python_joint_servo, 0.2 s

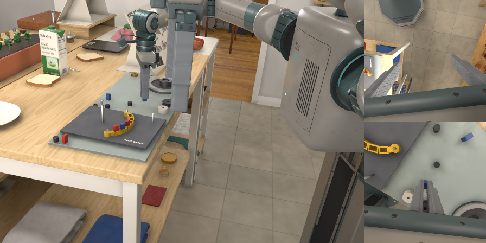R joints 98 70 -104 117 -90 83 36, 502 -410 59, 0 1 -100, 17 -98 -1, 9. L joints 133 48 -100 116 125 -98 67, 459 241 353, 0 0 -100, 0 100 0, 128. Torso joints 709. Base. Camera 514 784 565, -12 -88 -45, -99 9 7
right.servo_j([1.707, 1.222, -1.809, 2.038, -1.572, 1.445, 0.636])
right.gripper.move(0.009)
left.servo_j([2.314, 0.841, -1.750, 2.018, 2.175, -1.705, 1.175])
left.gripper.move(0.128)
torso.move(0.709)
base.move(0.000, 0.000, 0.000)

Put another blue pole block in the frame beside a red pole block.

right.servo_j([1.725, 1.099, -1.779, 2.021, -1.500, 1.485, 0.361])
right.gripper.move(0.000)
left.servo_j([2.312, 0.842, -1.750, 2.018, 2.173, -1.704, 1.174])
torso.move(0.710)
